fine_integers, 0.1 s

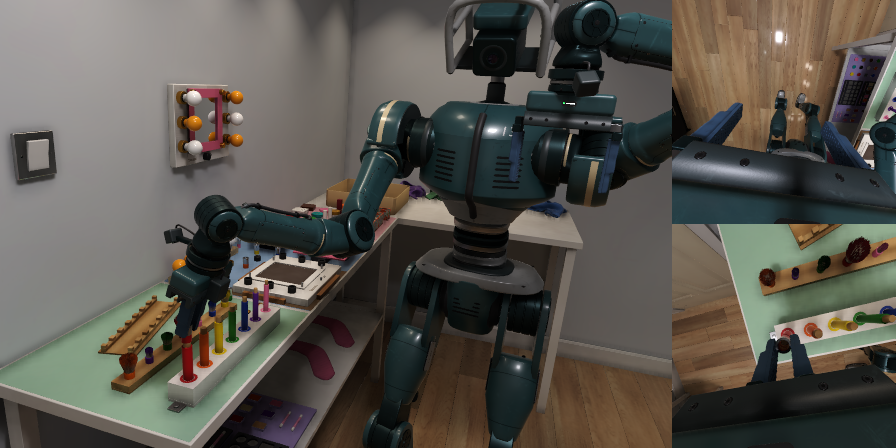R 597 -348 141, 6 -30 -95, -99 -15 -1, 19. L 379 173 438, 0 0 -100, 0 -100 0, 110. Base. Camera 1166 226 556, -85 -45 -27, -48 88 5
59684,-34803,14096,22202,-19117,3537,1894,37918,17285,43801,31414,22,7,11000,0,0,0

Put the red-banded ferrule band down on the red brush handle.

59684,-34804,13196,22204,-19116,3532,38,37925,17285,43797,31414,21,5,11000,16,0,-1
